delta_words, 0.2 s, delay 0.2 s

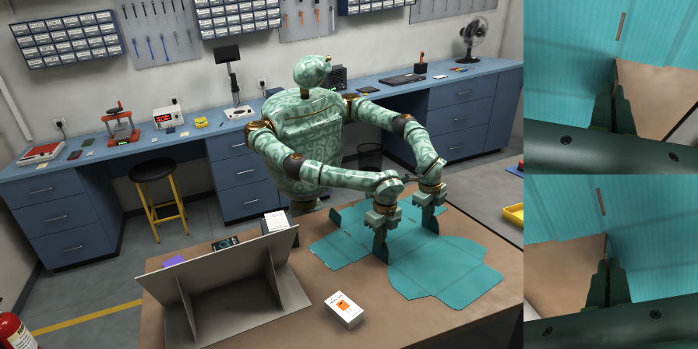R 284 722 805, -9 99 -5, 88 10 46, 2. L 485 725 910, 10 99 5, 88 -11 47, 2. Base. Camera 785, -6 47 88, 99 14 0

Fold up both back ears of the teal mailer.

R left 9 down 2 away 15 tipnear 16 tipright 8 close 2 L left 6 up 1 away 15 tipnear 16 tipright 9 close 2
